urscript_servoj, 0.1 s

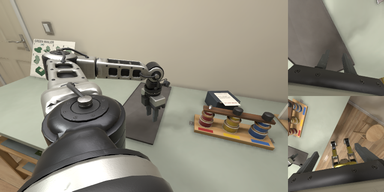R joints 130 6 -92 69 -53 105 -112, 398 15 380, 0 0 -100, 0 -100 0, 110. L joints 85 107 -95 116 -93 81 17, 268 487 59, 0 0 -100, 14 -99 0, 39. Torso joints 357. Base. Head 69 33. Camera 73 83 451, 31 78 -54, 93 -36 0
servoj([2.2684, 0.1024, -1.6062, 1.2058, -0.9210, 1.8378, -1.9600]) # right
rq_move(0) # right
servoj([1.4827, 1.8594, -1.6519, 2.0194, -1.6214, 1.4114, 0.3021]) # left
rq_move(165) # left
set_torso([0.357])
set_base([0.000, 0.000, 0.0000])
set_head([1.1978, 0.5699])

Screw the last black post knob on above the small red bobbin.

servoj([2.2679, 0.0989, -1.6063, 1.2015, -0.9219, 1.8379, -1.9611]) # right
servoj([1.4820, 1.8615, -1.6516, 2.0202, -1.6207, 1.4112, 0.3002]) # left
set_base([0.000, 0.000, 0.1089])
